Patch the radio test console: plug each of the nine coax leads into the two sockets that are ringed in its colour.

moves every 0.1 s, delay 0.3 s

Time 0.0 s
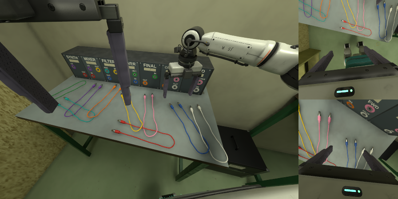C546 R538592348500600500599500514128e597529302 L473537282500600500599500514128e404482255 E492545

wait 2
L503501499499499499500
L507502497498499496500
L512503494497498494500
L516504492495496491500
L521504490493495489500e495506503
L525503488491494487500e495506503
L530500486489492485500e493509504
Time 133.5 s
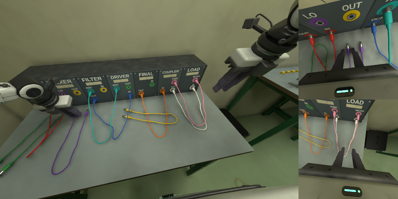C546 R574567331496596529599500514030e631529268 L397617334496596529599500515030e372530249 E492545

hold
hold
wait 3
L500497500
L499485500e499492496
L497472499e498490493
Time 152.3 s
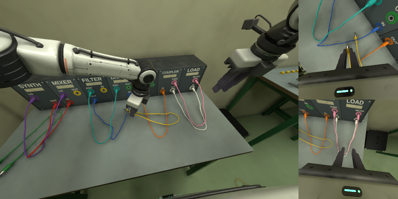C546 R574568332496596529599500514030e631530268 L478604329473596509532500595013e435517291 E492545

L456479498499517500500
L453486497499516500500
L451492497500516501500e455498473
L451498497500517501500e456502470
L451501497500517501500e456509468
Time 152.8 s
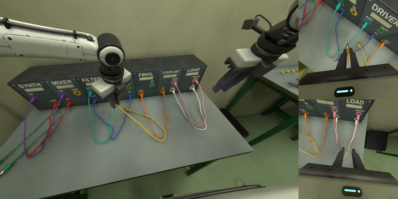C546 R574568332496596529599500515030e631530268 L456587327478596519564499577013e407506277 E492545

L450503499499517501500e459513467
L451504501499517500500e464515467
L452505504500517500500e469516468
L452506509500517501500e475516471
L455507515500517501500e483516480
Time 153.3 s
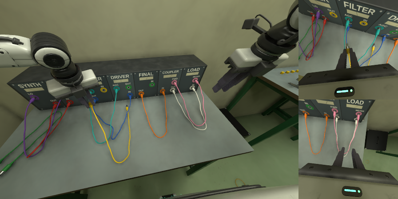C546 R574567332496596529599500515030e631530268 L431587326484596524583500555013e388509263 E492545

L459509521500516501500e489514488
L469509524500514501500e496510498
L480509524500511501500e501506505
L490507521501507501500e504504510
L495505515e504501508
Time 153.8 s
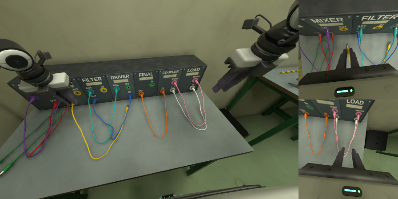C546 R574568332496596529599500514030e631530268 L406591334493596528596500527013e375518250 E492545

L498502508
L500500503
hold
hold
L499499508500500499500
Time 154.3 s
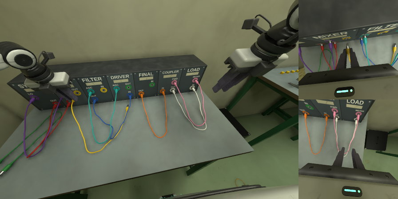C546 R574568332496596529599500514030e631530268 L402594342494596529598500518013e377519253 E492545

L497499516
L497500517
L497500516
L497499517500500500500
L496499519
L496499518
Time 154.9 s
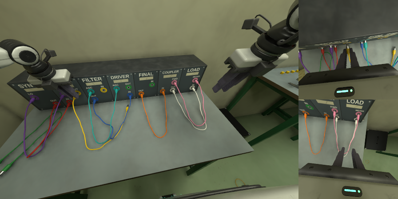C546 R574568331496596529599500514030e631530268 L401593347495596529598499518013e379520257 E492545

L497499512
L498499504
L500499496
L501499495
hold
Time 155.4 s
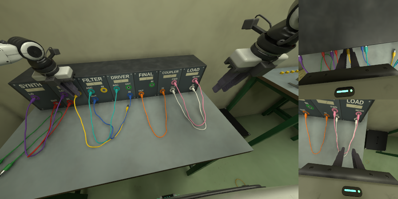C545 R574567332496596529599500514030e631530268 L400594351496597525598499518013e382521263 E492545

hold
hold
L500499499500500500500
hold
hold
hold
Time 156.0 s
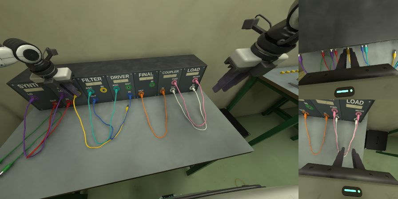C546 R574568331496596529599500514030e631530267 L400594350495595529598499518013e380521259 E492545

L500500500
hold
hold
hold
L500500500500500500517
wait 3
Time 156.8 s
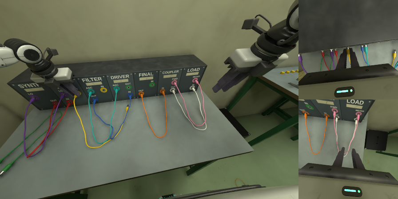C546 R574568332496596529599500514030e631530268 L400594350495595530598499518013e380521260 E492545

L501498497
L503492487499500500500
L507485477
L516481469499501500500
L526483466499503500500
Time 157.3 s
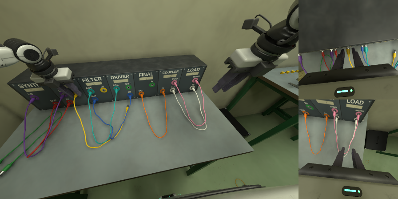C546 R574568331496596529599500514030e631530268 L401593350495595530598499518030e380521259 E492545

L535490469500504500500e497490489
L542497475500504500500e502491498
L546504481499503500500e507494509
L548508487499503500500e512494518
L550508494499504499500e517493524
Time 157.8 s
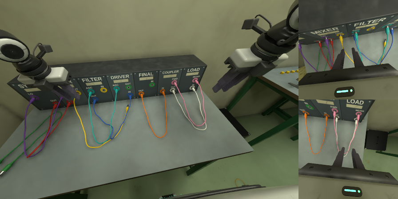C546 R574568332496596529599500514030e631530268 L412585334496595529599500515030e376517250 E492545

L551506501500504499500e523491528
L550505509500504500500
L548504516500504500500
L545505522500503499500
L542509524500503499500
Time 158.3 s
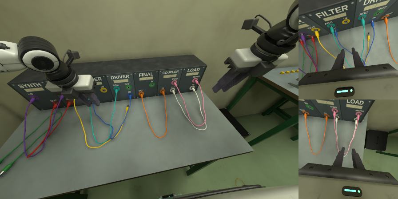C546 R574568332496596529599500514030e631530268 L439588329498596529600500508030e384513261 E492545

L536519524500504500500
L527529522501504500500e527513522
L516533516501503499500e517513514
L507530510501502499500e509515509
L502524505501502500500
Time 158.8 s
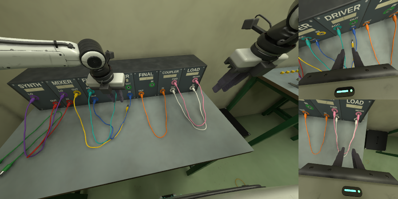C546 R574568332496596529599500514030e631530268 L463594341499596528600501502030e403514279 E492545

L501516503
L500508501
hold
hold
hold
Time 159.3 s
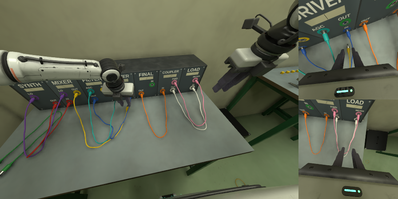C546 R574567331496596529599500514030e631530268 L468608346500596529600500498030e409521284 E492545

hold
L491497500
L484496500500501499500
L488504500
L496513500499500500500
L502515500
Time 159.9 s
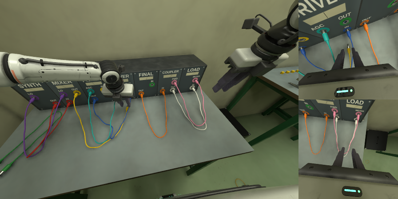C546 R574567332496596529599500514030e631530268 L466608346500596530600500498030e407521284 E492545

L506510500
L510505500
L512502500
L508505500
L503508500
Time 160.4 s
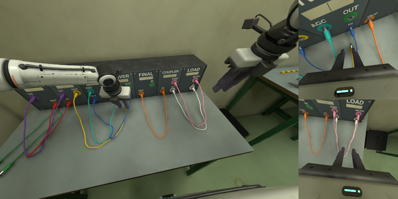C546 R574567332496596529599500514030e631530268 L465613346501596529600500497030e407524284 E492545

L500509499e502500501
L500508500e502500501
hold
L500502500
hold
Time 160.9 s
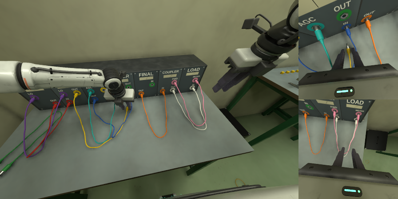C546 R574567332496596529599500514030e631529268 L467616346501596529600500497030e409525285 E492545

hold
L500500500500500500470
hold
hold
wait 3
L500493499
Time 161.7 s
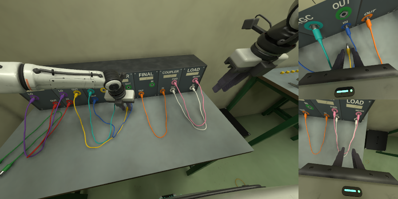C546 R574568332496596529599500514030e631530268 L468617346501596529600500497029e410526286 E492545

L499481498
L497467497500498500500
L494455496500495500500
L485453494500493500500e489474487
L473458492500493500500
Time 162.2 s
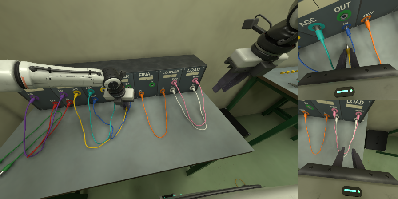C546 R574568331496596529599500514030e631530268 L467613345501596529600500497013e409524285 E492545

L462473492500493500500
L453491494500492500500
L453502501499493501500
L461505510499494501500e487504490
L473505516500496501500e497502498
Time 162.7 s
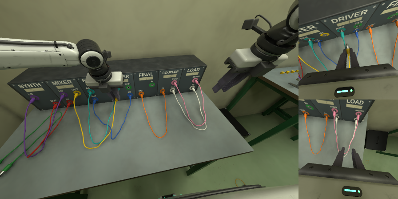C546 R574568332496596529599500514030e631530268 L456592342498595530600499509013e399514276 E492545

L485503518
L494502513500499500500
hold
hold
hold
